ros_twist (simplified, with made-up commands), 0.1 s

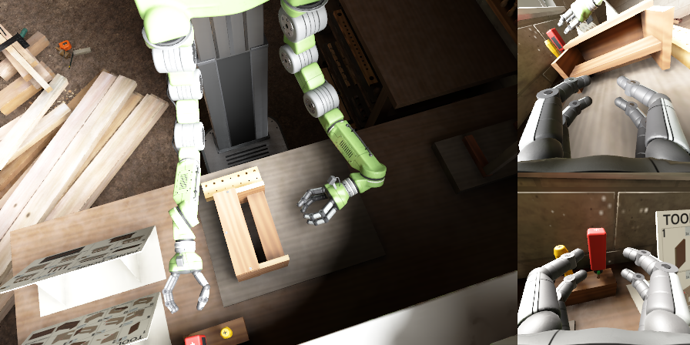R 747 -370 1023, 96 -22 -16, -22 -97 1, 56, tips 19 -36 146, 18 36 147, -18 36 147, -18 -35 146. L 568 60 920, 16 -96 -23, -90 -5 -43, 36, tips 19 26 147, 18 -26 147, -18 -26 146, -18 26 147. Base. Camera 898 -183 2208, -37 10 -92, 31 95 -2

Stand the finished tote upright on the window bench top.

right_twist: {linear: {x: -0.127, y: -0.103, z: 0.212}, angular: {x: 0.01, y: 0.01, z: -0.31}}
right_gripper: {position: 0.055}
right_thumb: {thumb_x: 0.000, thumb_y: 0.000, thumb_z: 0.000}
right_index: {index_x: 0.000, index_y: 0.000, index_z: 0.000}
right_middle: {middle_x: 0.000, middle_y: 0.000, middle_z: 0.000}
right_ring: {ring_x: 0.000, ring_y: 0.000, ring_z: 0.000}
left_twist: {linear: {x: 0.002, y: -0.108, z: -0.005}, angular: {x: 0.21, y: -1.53, z: -0.64}}
left_gripper: {position: 0.036}
left_thumb: {thumb_x: 0.000, thumb_y: 0.000, thumb_z: 0.000}
left_index: {index_x: 0.000, index_y: 0.000, index_z: 0.000}
left_middle: {middle_x: 0.000, middle_y: 0.000, middle_z: 0.000}
left_ring: {ring_x: 0.000, ring_y: 0.000, ring_z: 0.000}
cmd_vel: {linear: {x: 0.000, y: 0.000}, angular: {z: 0.00}}
